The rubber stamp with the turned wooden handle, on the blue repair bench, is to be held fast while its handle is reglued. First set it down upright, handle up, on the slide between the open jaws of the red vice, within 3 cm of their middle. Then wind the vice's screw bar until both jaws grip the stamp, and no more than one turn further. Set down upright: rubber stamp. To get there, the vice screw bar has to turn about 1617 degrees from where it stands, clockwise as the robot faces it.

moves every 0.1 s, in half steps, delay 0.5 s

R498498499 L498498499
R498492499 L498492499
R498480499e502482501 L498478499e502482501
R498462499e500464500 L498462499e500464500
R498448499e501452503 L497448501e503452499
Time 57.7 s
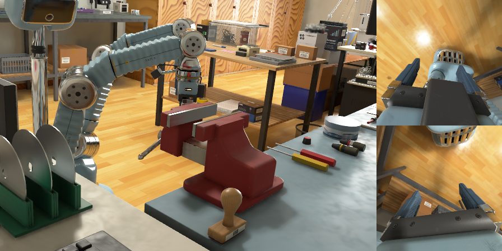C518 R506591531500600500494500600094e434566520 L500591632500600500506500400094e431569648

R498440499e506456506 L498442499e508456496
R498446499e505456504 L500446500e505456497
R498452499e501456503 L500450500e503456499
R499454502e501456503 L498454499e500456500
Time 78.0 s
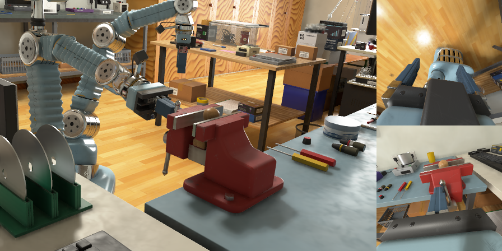C518 R503562458574518435434500425000e396548546 L500571633500600500506500400094e431548648

R527586528e592500554
R543564548e586508564
R557534563
R558490566 L498496499
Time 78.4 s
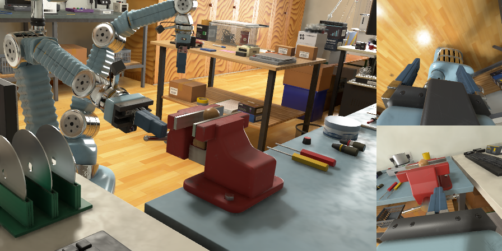C518 R495570448575516436435501424000e397547542 L500570632500600500506500400094e431548648

R558462566
R547430554
R527408532
R494406494
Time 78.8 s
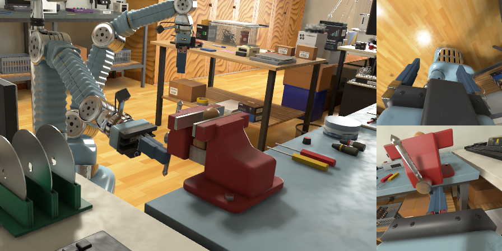C518 R500583454574516434433501426000e412548554 L500571632500600500506500400094e431548648

R472412470
R451442446
R442476434
R442514432 L498498499
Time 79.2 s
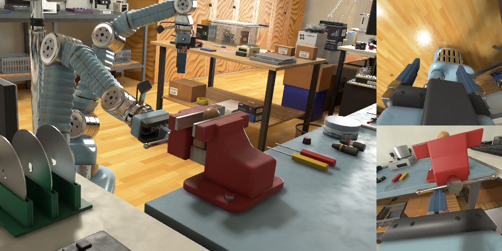C518 R509576463573518434433501426000e410549557 L500571633500600500506500400094e431548647

R444538435
R456560449
R474568470
R491564491
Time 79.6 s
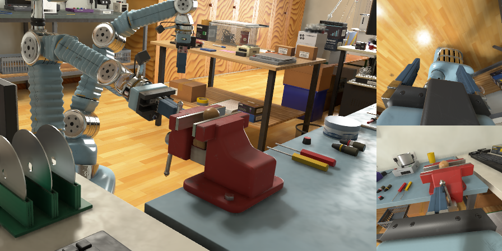C518 R504562457574518435434500425000e398547545 L500570632500600500506500400094e431548648

R498556499
R501542503
R501530503
R501514503
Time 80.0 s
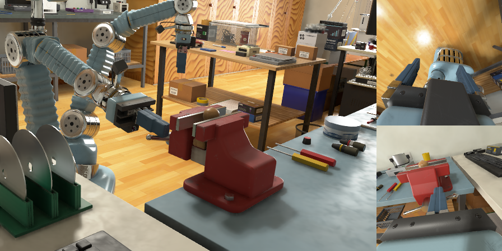C518 R496569447575516436435501424000e396546540 L500570632500600500506500400094e431548648

R499508502
hold
hold
hold
